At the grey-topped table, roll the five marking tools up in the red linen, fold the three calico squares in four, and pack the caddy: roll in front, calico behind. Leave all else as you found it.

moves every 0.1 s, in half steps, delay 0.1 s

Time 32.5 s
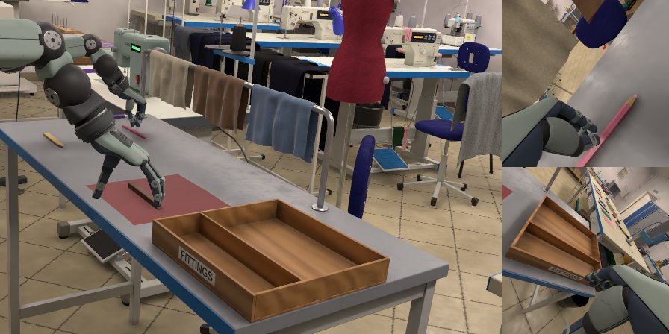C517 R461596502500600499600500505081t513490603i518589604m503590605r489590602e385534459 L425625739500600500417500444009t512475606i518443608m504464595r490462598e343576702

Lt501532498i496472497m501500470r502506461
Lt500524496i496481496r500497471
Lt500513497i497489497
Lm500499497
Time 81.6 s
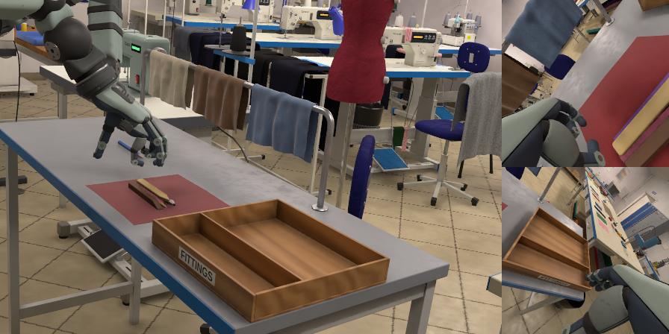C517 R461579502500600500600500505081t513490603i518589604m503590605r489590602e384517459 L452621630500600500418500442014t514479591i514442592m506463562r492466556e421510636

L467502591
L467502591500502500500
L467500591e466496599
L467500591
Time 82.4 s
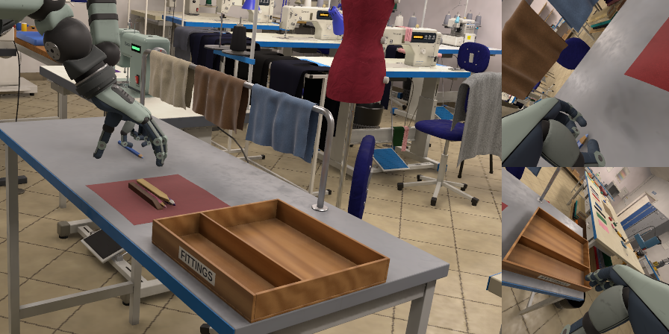C517 R461579502500600500600500505081t513490603i518589604m503590605r489590602e384517459 L438622669500600500418500443013t514479591i514442592m506463562r492466556e402508675

L470502585
L473504576
L478512560
L483522547
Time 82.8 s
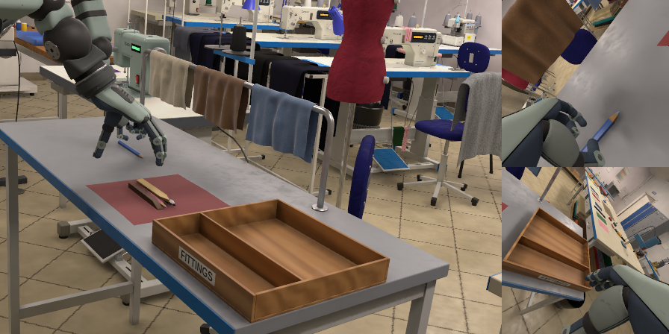C517 R461578502500600500600500505081t513490603i518589604m503590605r489590602e384517459 L432623686500600500417500444013t514479591i514442592m506463562r492466556e388510687

L489530527
L495534512
L498530502
L498520500
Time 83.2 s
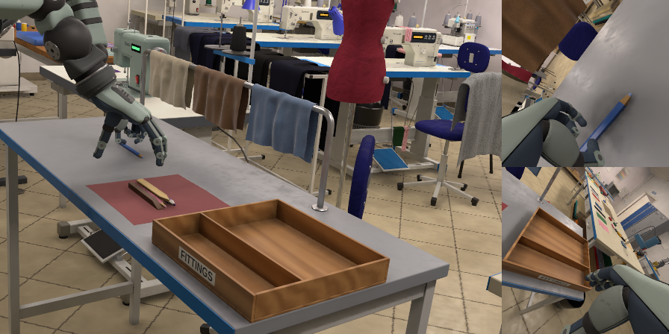C517 R461579502500600499600500505081t513490603i518589604m503590605r489590602e385517459 L430630691499600500417499444013t514478591i514442592m506463562r492466556e388516690

L496510498
hold
hold
hold
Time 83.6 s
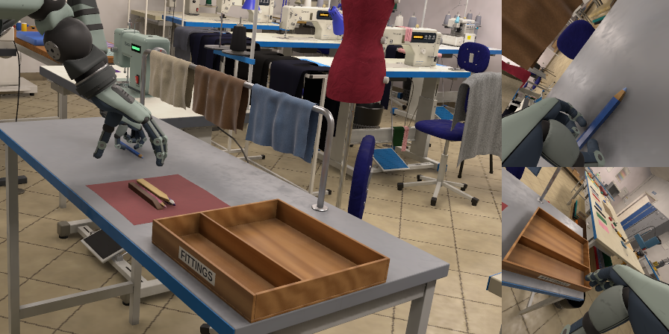C517 R461579502500600499600500505081t513490603i518589604m503590605r489590602e385517459 L430632691499600500417500444013t514478591i514442592m506463562r492466556e389517691

hold
hold
L500498498
hold
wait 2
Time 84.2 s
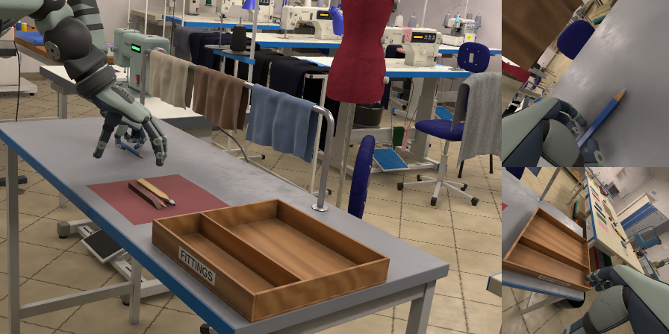C517 R461579502500600499600500505081t513490603i518589604m503590605r489590602e385517459 L430632691499600500417500444013t514478591i514442592m506463562r492466556e389517691

L498502500
L498504502
L500506502
L500508502
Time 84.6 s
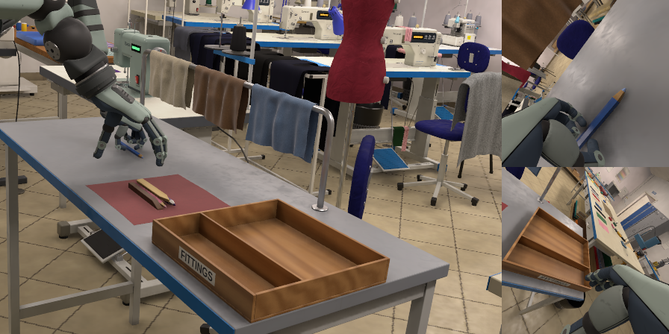C517 R461579502500600499600500505081t513490603i518589604m503590605r489590602e385517459 L431633691499600500417500444013t514478591i514442592m506463562r492466556e389518691

L500506500
L500502500
L498502500
hold
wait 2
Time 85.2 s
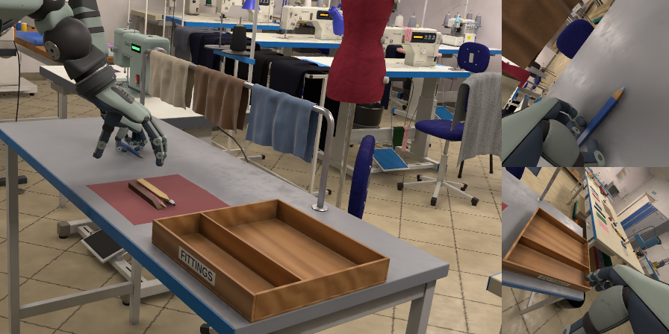C517 R461579502500600500600500505081t513490603i518589604m503590605r489590602e385517459 L431633691500600500417500444013t514478591i514443591m506463562r492466556e390519691

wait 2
Lt500497500i500503501
Lt500495500i500504501
hold
Li500505501
Li500505501
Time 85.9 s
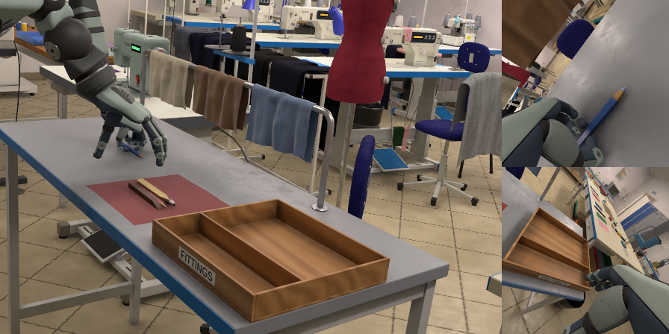C517 R461579502500600499600500505081t513490603i518589604m503590605r489590602e385517459 L431633691500600500417500444006t514474591i515447591m506463562r492466556e390519691

Lt500499500
Lt500498500i500505500
Lt500497500i500503500
Lt500501499i500501499
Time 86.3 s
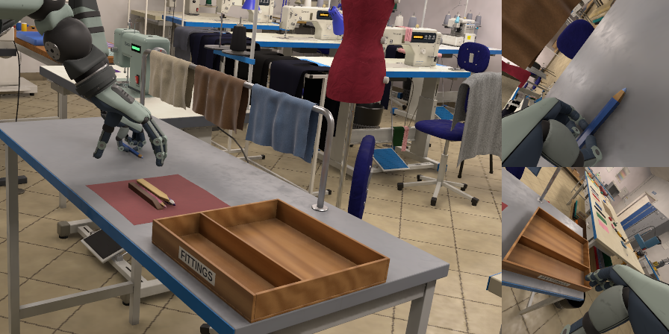C517 R461579502500600499600500505081t513490603i518589604m503590605r489590602e385517459 L431633691500600500417500444003t514473591i515451592m506463562r492466556e390519691

Lt501498498i501503498m500500499r500500498
Lm500500497
Lt501496498i501504499r500500497
Lm500500497
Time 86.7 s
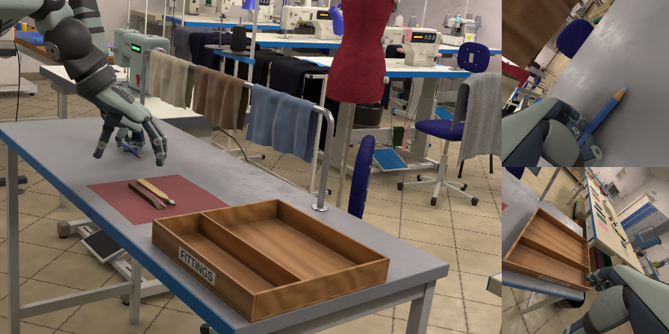C517 R461579502500600499600500505081t513490603i518589604m503590605r489590602e385517459 L431634691500600500417500444002t515473590i516452590m506463560r492466554e390519691

Li500503500m500500497r500500498
Lr500500498
Lm500500497r500500498
Lt500496499i500503499r500500498
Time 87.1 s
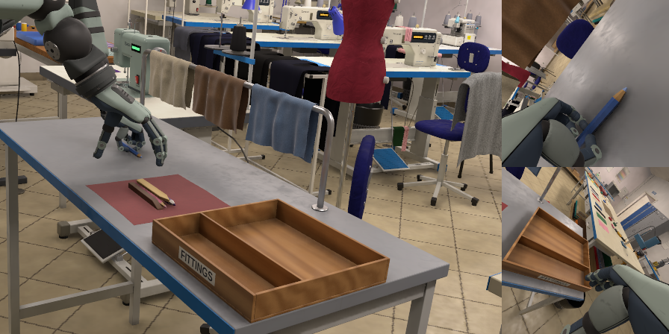C517 R461579502500600500600500505081t513490603i518589604m503590605r489590602e385517459 L431633691500600500417500444002t515472590i516453591m506463557r492466551e390519691

Lm500500498r500499498
hold
hold
L498494500
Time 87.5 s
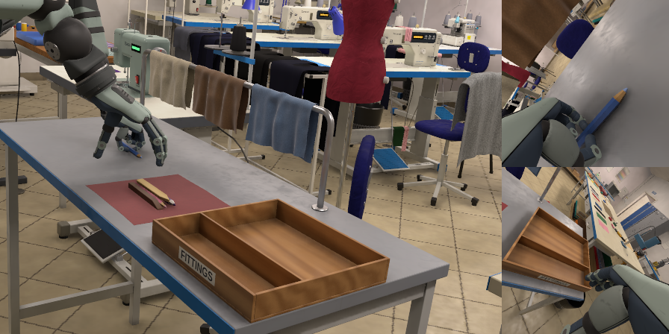C517 R461579502500600500600500505081t513490603i518589604m503590605r489590602e385517459 L431633691500600500417500444002t515472590i516453591m506463555r492465549e390519691

L498490500i501504499m500499499r500499499
L498484500
L498480500
L498480500
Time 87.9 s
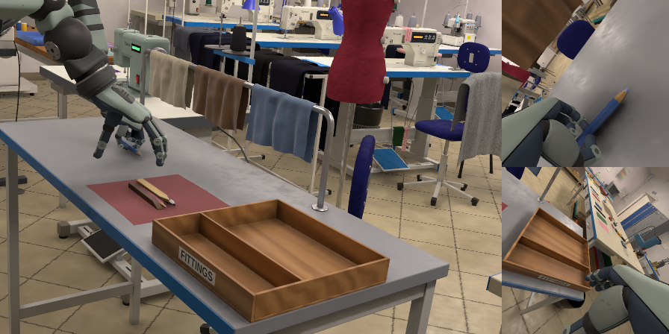C517 R461579502500600499600500505081t513490603i518589604m503590605r489590602e385517459 L431631691499600500417500444002t515472590i516453592m506462554r492464548e389517690

L498480498
L503482490
L506486478
L510484463
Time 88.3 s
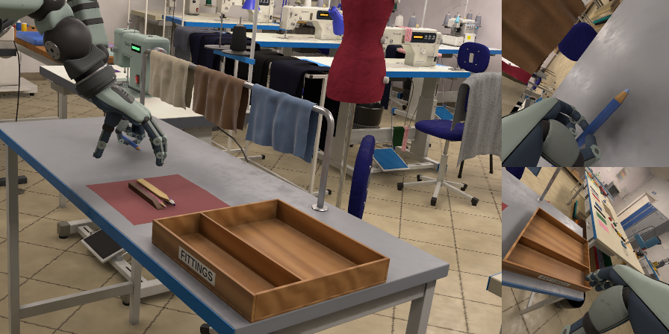C517 R461578502500600499600500505081t513490603i518589604m503590605r489590602e385517459 L431627689500600500417500444002t514472590i516453592m506462554r492464548e389513689

L513480449
L516476435
L519476424
L522482418
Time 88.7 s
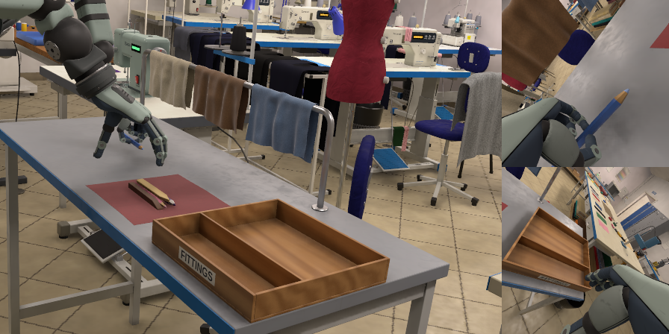C517 R461579502500600499600500505081t513490603i518589604m503590605r489590602e385517459 L435623676500600500417500444002t514472590i516453592m506462554r492464548e398509680

L522492414
L520498416
L520498414
L522498414498498500500
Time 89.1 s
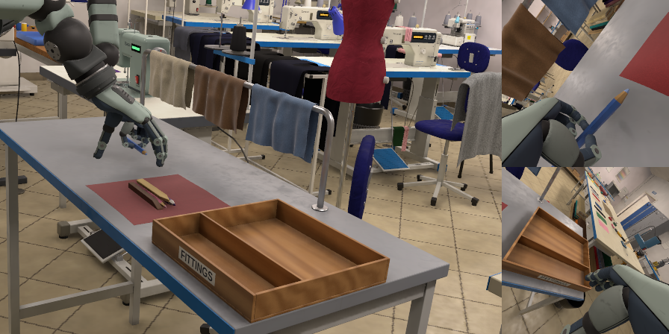C517 R461579502500600499600500505081t513490603i518589604m503590605r489590602e385517459 L441621657500600500417500444002t514472590i516453592m506462554r492464548e413509661

L522498418
L522500418e532510419
L522498416500498500500e526512420
L522498418
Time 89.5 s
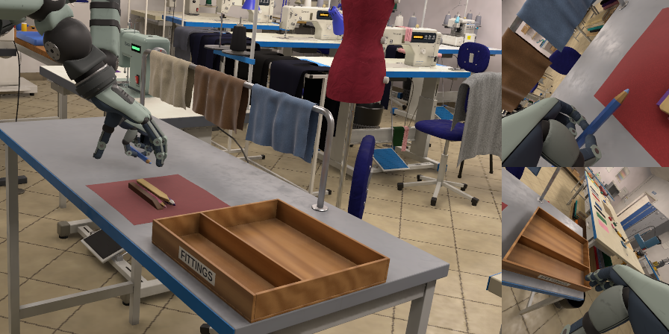C517 R461579501500600500600500505081t513490603i518589604m503590605r489590602e384517459 L446621638500600500418500443002t514472590i516453592m506462554r492464548e420510642

L522498418
L522500418
L522498418500498500500
L519498426
